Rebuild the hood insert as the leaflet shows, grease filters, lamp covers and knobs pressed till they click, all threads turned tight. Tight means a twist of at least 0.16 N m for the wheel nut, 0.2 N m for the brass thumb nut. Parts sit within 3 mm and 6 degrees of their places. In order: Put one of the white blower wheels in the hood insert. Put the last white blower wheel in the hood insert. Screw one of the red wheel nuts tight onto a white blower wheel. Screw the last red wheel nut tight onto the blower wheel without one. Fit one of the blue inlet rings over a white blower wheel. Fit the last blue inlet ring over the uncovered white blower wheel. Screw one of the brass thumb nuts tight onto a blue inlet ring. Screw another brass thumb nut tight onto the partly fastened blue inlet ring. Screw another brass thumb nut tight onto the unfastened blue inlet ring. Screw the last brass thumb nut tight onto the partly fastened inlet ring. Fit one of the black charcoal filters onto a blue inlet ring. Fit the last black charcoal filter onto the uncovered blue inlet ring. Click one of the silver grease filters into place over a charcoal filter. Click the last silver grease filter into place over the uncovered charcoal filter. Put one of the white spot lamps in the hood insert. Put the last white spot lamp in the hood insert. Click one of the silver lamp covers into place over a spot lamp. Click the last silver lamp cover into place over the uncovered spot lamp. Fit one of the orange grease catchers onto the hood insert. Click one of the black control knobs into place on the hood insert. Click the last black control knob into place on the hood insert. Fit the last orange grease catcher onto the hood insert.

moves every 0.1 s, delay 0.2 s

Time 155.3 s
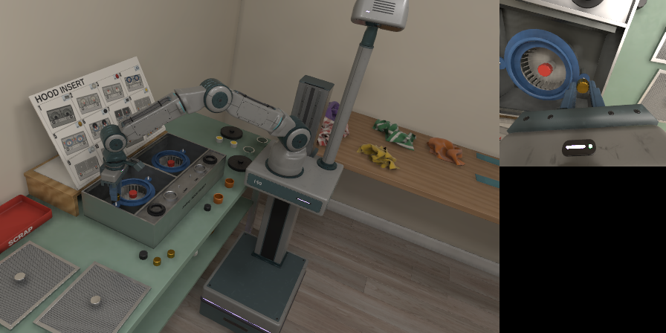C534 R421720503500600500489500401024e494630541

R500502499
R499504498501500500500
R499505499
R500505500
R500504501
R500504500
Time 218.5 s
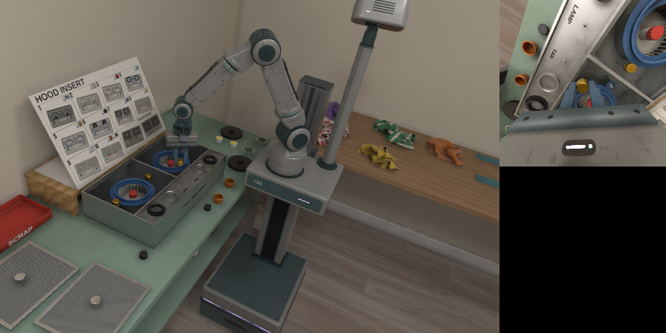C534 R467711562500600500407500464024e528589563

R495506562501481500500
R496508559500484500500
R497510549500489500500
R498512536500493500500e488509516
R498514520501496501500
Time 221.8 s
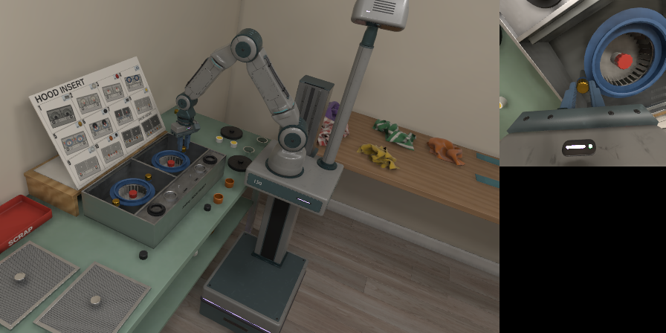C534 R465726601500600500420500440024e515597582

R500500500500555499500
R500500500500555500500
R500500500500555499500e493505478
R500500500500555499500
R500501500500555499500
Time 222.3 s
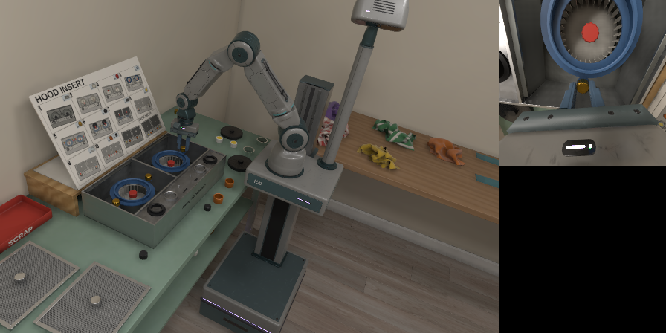C534 R465726602500600500408500538024e512599572

R500501500500555499500
R500501500500555499500
R500501499500555499500e493510477
R500501499499555499500
R500501499499554499500
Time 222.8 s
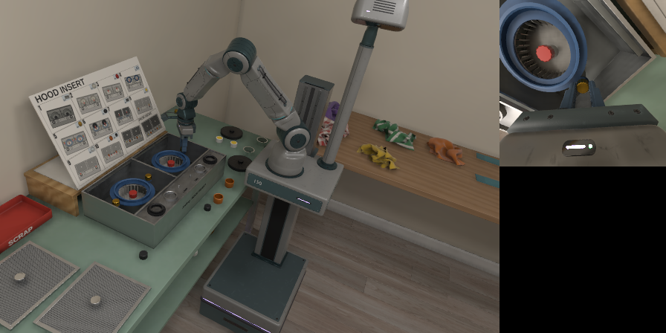C534 R465726602500600500475500597024e510601563

R500501499500554499500e493513478
R500501499500555499500
R500501499500555500500
R500501499500555500500e493515479
R500501499500555500500
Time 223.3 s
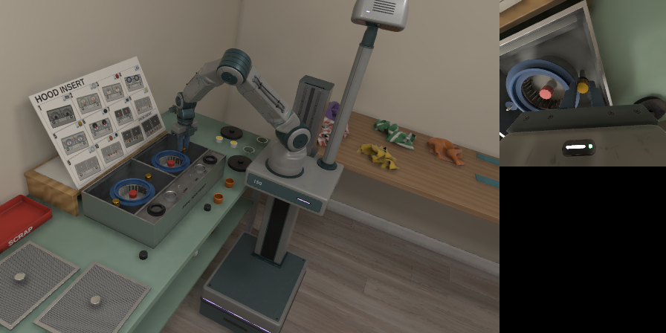C534 R465726602500600500577500564024e506609550

R500501499500555499500
R500501499500555499500
R500501499500555499500e494519481
R500501499500555499500
R500501499500555499500
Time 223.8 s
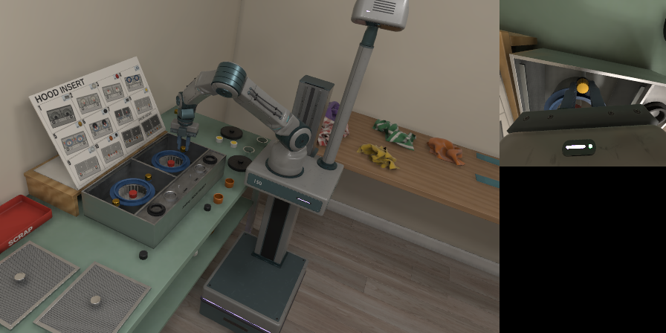C534 R466726602500600500594500467024e503617539

R500502499500555499500e494518485
R500502499500555499500
R500502499500552499500e495518488
R500502499499533500500
R500502499499512500510
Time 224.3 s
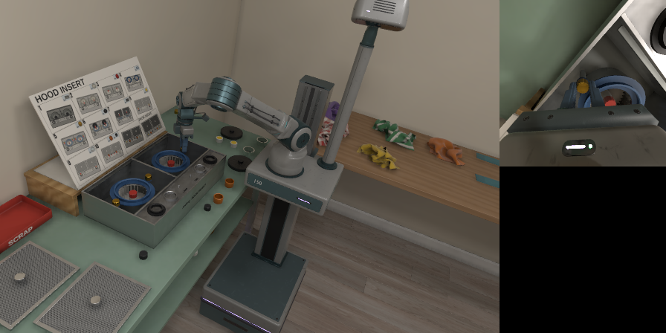C534 R466726602500600500522500402024e501626531

R500502499499502500506
hold
R500501500500499500500
R500500500500495500500
R500497500500477500500
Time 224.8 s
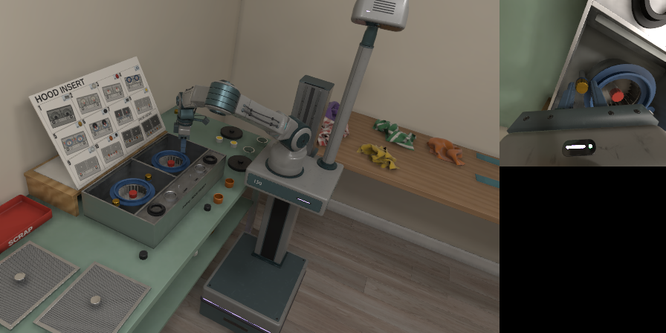C534 R465726601500600500511500401030e500627531

R500495500500457500500e504486508
R500496501500447501500e505484511
R501499500500446500500
R501500500500446500500
R500499500500445501500
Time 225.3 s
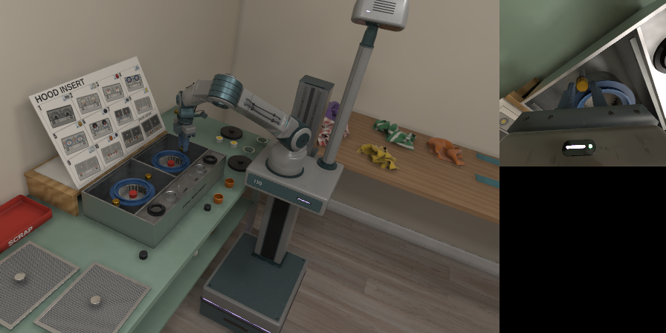C534 R465725601500600500575500434030e502621536

R500499500500445501500
R500499500500446500500e505486516
R500500500500446500500
R500500500500445501500
R500499501500445501500
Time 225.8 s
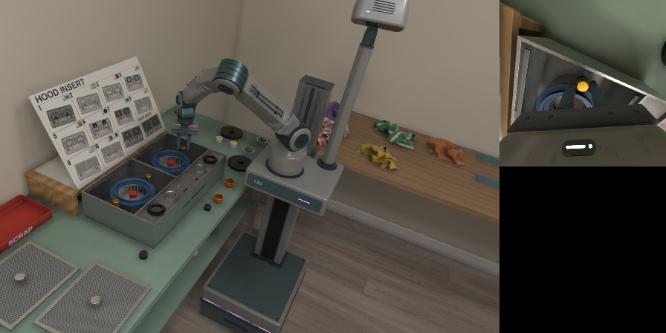C534 R465725601500600500598500519030e505613543

R500499500500446500500e505488517
R500500500500446500500
R500500500500446500500
R501500501500446500500
R500500500500445501500
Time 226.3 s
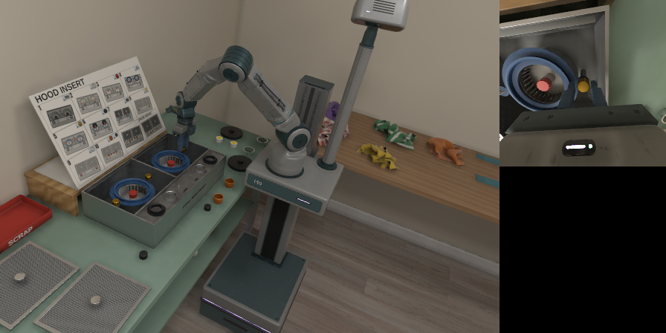C534 R465725602500600500525500597030e508604556

R500500499500445501500
R500499500500446500500e505493517
R500499500500446500500
R500500500500446501500
R501500501500446501500
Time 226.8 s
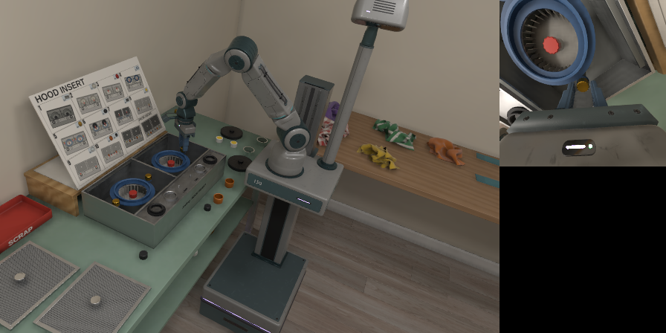C534 R465725601501600500430501572030e511600567

R501500500500446500500
R500500500500446500500
R499500500500446501500e504497516
R500501500500446501500
R500503500500449500500
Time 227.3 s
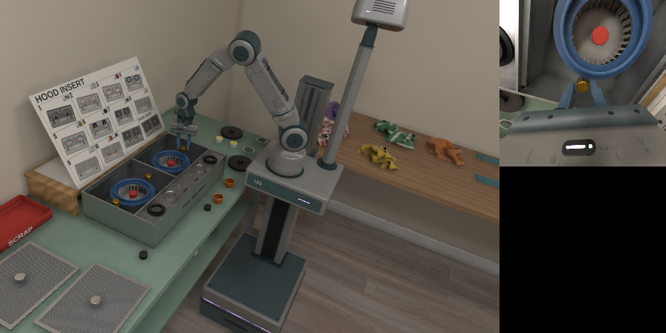C534 R465725602500600500401500489030e514598576

R500503500500468500500
hold
R501500499500499500500
hold
R500500501500500500470
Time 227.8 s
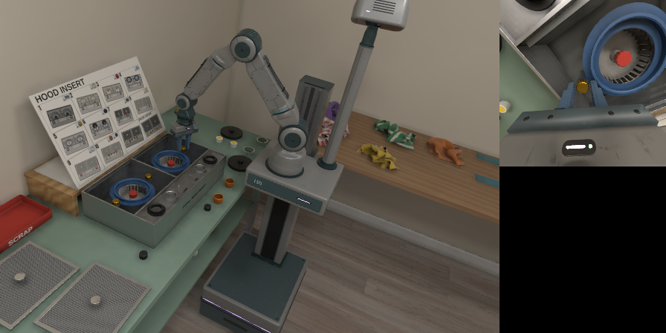C534 R465726601500600500424500435030e515597582

hold
hold
hold
R500500500500504500500
R500500500500523500500
R500500500500543500500
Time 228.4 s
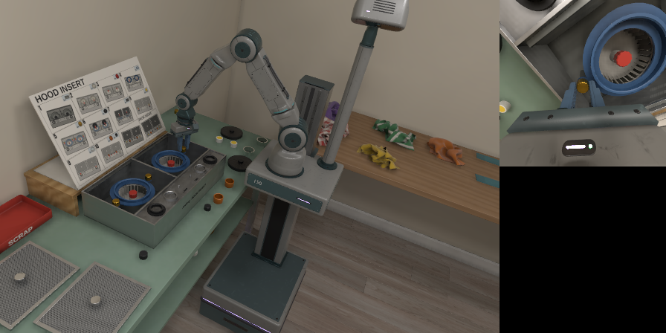C534 R465726602500600500424500435024e515597582

R500500500500553500500
R500500500500555499500
R500500500500555499500e494505478
R500500500500554499500
R500500499500554499500
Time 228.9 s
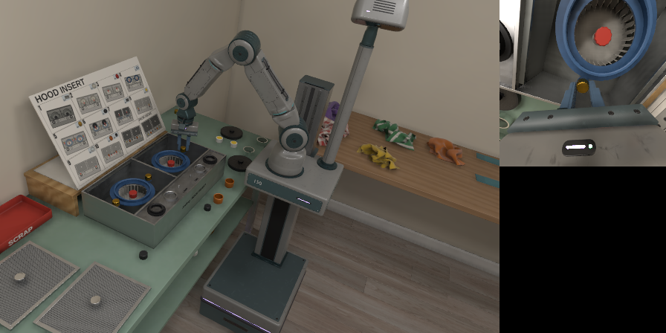C534 R465726602500600500401500514024e513599573

R500500499500554499500
R500501499500555499500e493508478
R500501499500555499500
R500501499500554499500
R500501499500554500500e493510479
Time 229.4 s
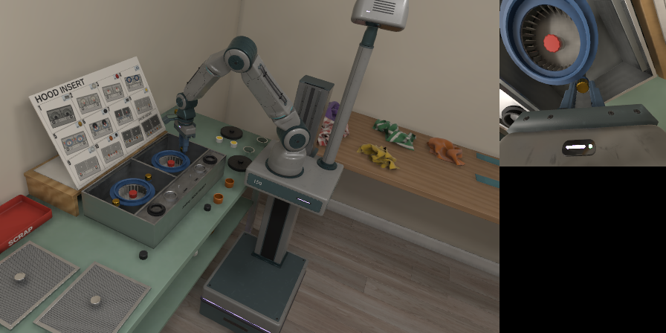C534 R466726602500600500460500592024e510602562

R500501499500555500500
R500501499500555500500
R500501499500554499500e493514479
R500501499499554499500
R500501499500555500500e493516479
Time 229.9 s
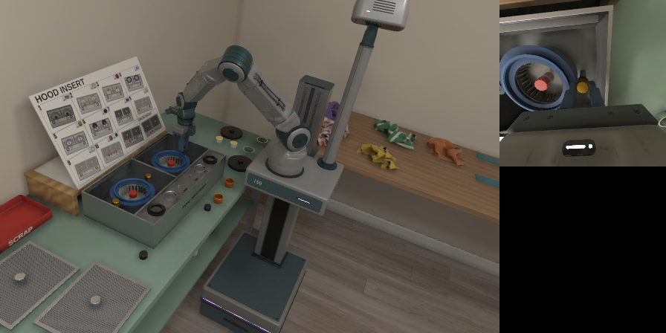C534 R466726602500600500549500587024e507606553

R500501499500555500500
R500501499500554499500
R500501499500554499500e494518482
R500501499500555499500
R500501499500555499500
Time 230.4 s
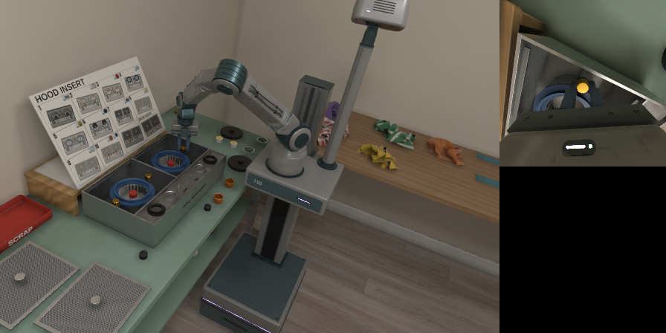C534 R466726602500600500600500504024e504614543

R500501499500554500500e494519485
R500501499500554500500
R500501499499555499500
R500501499499551499500e495517489
R500501499500532499500
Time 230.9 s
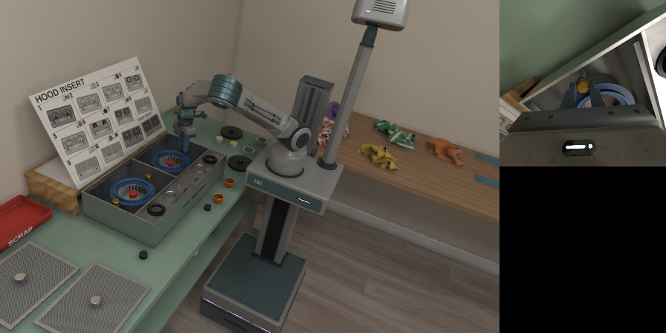C534 R465726602500600500547500412024e501625533

R500501499500512500510
R500501499500502500506
hold
hold
R500501500500496500500
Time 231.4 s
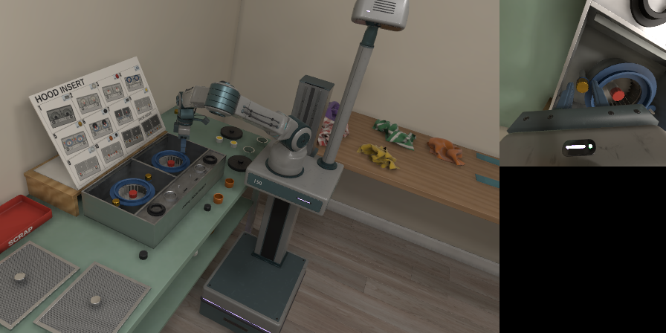C534 R465726601500600500509500400030e500628530

R500499500500477500500
R501497500500456500500
R501497501500447500500e505482512
R501498501500446501500
R500499500500445501500
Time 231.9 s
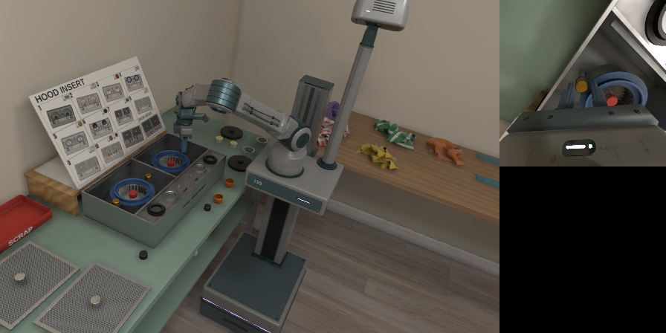C534 R465725601500600500550500413030e502623534

R500499500500445500500e505484515
R500500500500446500500
R500500500500446500500
R500499500500445500500e505485517
R500499500500445501500
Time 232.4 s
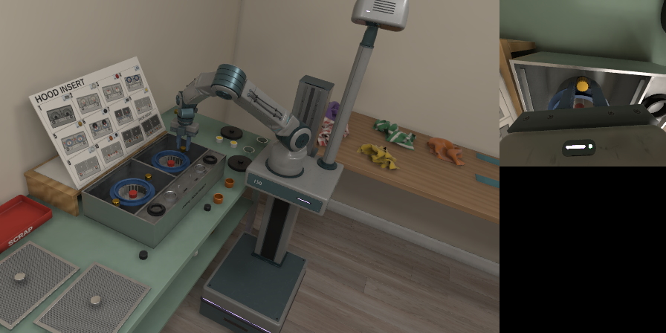C534 R465725601500600500600500497030e505613543

R500500500500446501500
R500500501500446500500
R500499500500446500500e505489518
R500499500500446500500
R501500500500445500500
